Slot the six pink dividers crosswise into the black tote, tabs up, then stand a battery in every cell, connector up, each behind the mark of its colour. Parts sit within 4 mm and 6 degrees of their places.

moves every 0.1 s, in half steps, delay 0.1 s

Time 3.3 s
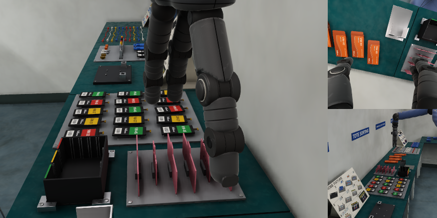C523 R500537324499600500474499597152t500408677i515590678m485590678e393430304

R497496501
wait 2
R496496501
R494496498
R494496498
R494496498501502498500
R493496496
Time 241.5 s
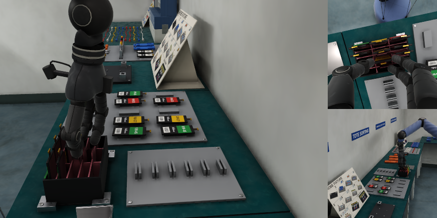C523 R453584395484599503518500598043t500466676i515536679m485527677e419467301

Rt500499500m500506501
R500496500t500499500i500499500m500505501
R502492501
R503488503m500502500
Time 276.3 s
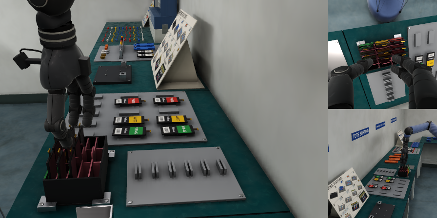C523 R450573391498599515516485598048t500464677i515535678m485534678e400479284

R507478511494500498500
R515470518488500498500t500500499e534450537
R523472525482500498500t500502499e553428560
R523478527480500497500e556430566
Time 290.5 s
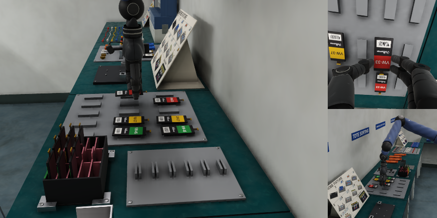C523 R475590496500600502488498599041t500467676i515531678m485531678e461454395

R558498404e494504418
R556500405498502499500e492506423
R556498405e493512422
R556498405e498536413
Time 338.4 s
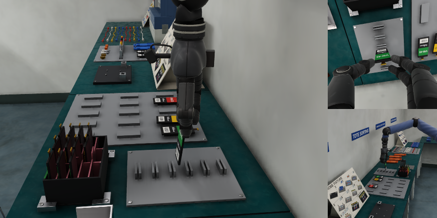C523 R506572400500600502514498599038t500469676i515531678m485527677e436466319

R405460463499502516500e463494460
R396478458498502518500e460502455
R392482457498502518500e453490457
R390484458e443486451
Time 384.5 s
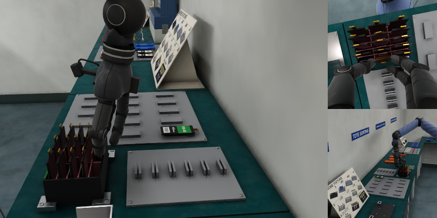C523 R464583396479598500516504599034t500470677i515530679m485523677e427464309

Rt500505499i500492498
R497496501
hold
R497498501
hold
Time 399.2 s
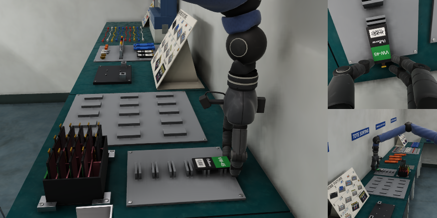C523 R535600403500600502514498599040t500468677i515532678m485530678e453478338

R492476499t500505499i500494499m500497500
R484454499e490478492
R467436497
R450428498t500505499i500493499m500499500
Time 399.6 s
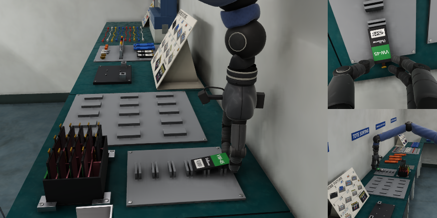C523 R534596403500600502514498599038t500469676i515532678m485527677e451475337

R434436495
R428448494e468480457
R430466493e471488461
R438478496e477498467
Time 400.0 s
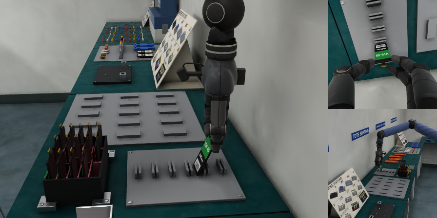C523 R522583402501600502514498599037t500469676i515531679m485526677e444469328

R446484496499500502500e480500472
R453476497e481494476
R458450494499500504500
R458424488500500506500
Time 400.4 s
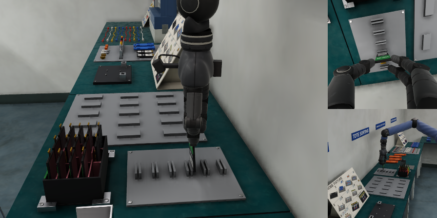C523 R509578401500600502514498599036t500470676i515531679m485526677e437467320

R439430475500500513500
R415452465498500518500e467484468
R402470458497500520500i500492498m500499500e462472470
R400476459498502518500e458474467
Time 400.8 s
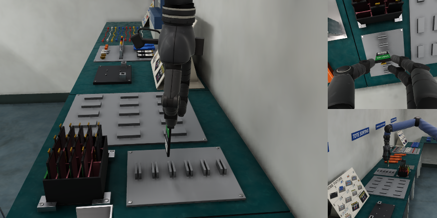C523 R495566395492600502514500599036t500470676i515531679m485526677e429462312

R396484458497502514500e450488454
R398490457e441498444
R406494460e440502446
R422496469e450502455
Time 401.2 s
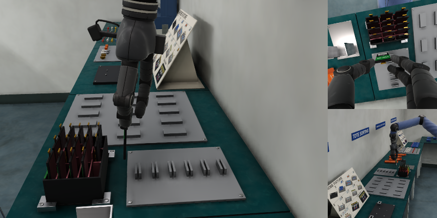C523 R474563386486599501515501599035t500470676i515530678m485525677e416460301

R453496484i500494499e472502476
R482498496e492502491
Ri500495499
hold
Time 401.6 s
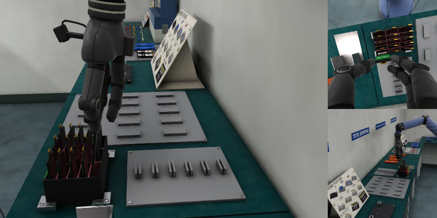C523 R466563382485599501515502599035t500470676i515530678m485525677e412460298

Rt500503500i500496499m500501500
Rt500502500
hold
Ri500497499m500501500
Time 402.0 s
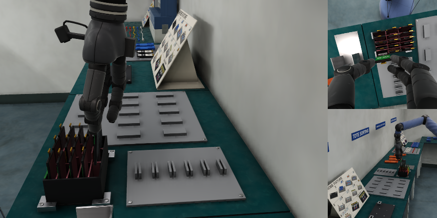C523 R466563382485599501515502599035t500470677i515530678m485526677e412460298

Rt500501499m500501500
hold
Rm500501500
R497500501t500504499i500495499m500499500
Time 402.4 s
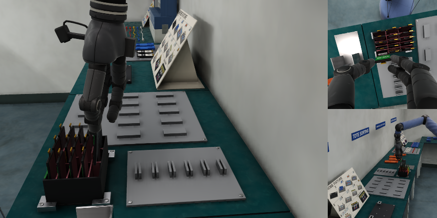C523 R466563382485599501515502599036t500469676i515530678m485527677e412460298

R499522502500500506500t500507498i500493498m500497499
R504544501497500514500t500508498i500492498m500495499
R506558502498502512500
R501560503498502506500e523518512
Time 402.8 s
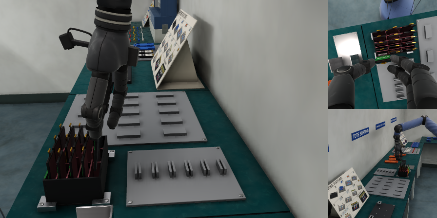C523 R466570382478598500515504599033t500471676i515530678m485524677e418462302

R494550500500500500500i500491498
R494534500499500496500t500507499
R494520500500500494500
R493512502501500492500
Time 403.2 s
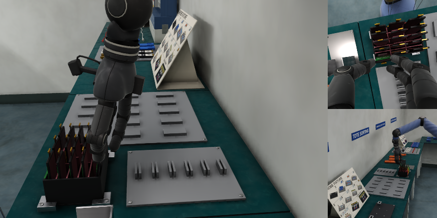C523 R466579382478597499516504599033t500471676i515530678m485522677e419464302

R493508502
R496506501502500494500
R495506502502500494500t500506498i500491498
R493506502502500494500m500501500
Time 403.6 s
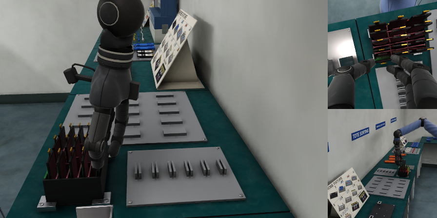C523 R465582382482598500516503599034t500470677i515531679m485522677e417467299

hold
Ri500490497
Rt500508498i500489497m500499500
hold
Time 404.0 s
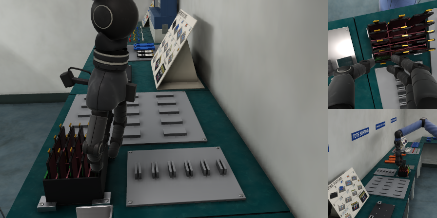C523 R465583382484599501516502599035t500470677i515531679m485523677e417468298

hold
R497498501498500499500t500504499i500494499
Rt500499500i500499500m500501500
Rt500498500i500501500m500503500
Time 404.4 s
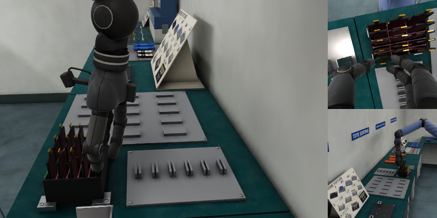C523 R465583382484599500516502599034t500470677i515532679m485522677e417468298

Rt500497500i500503500m500504500
Rt500497500i500504500m500505500
R497498501t500496500i500505500m500508501
Ri500501499m500508501
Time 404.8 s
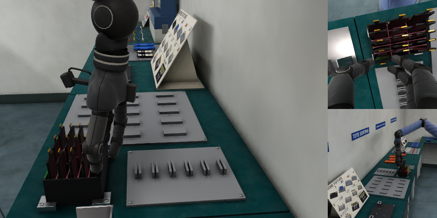C523 R465583382484599500516503599042t500466677i515535679m485526677e417468299

Rm500507501
hold
hold
R499496502
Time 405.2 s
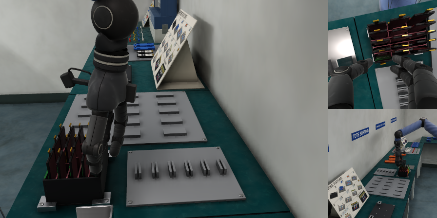C523 R465583382484599500516503599049t500463677i515535678m485534678e417468299

R502494501
R502490501
R501484503
R501474504503500499500
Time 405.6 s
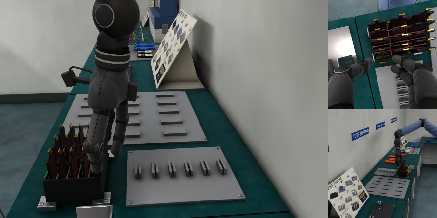C523 R466583382484599500516503599049t500463677i515535678m485534678e417468299

R499462510506500494500e478498484
R494458519513500487500e462508468
R490462528518500483500
R492474535518500483500
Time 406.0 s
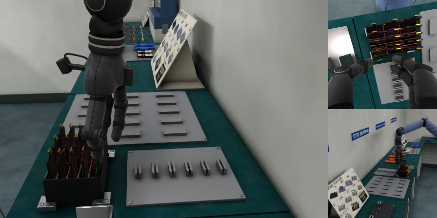C523 R466575385490599506516495599049t500463677i515535678m485534678e413467295

R493486540515500486500
R494494536509500492500
R497498520505500498500
R497500508503500499500
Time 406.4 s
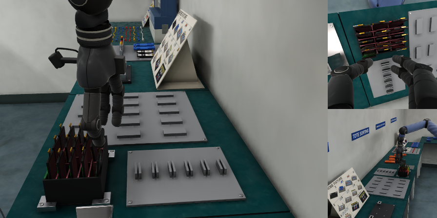C523 R465573392499599515515486598049t500463677i515535678m485534678e408471290

R496502501
R494502500
hold
hold
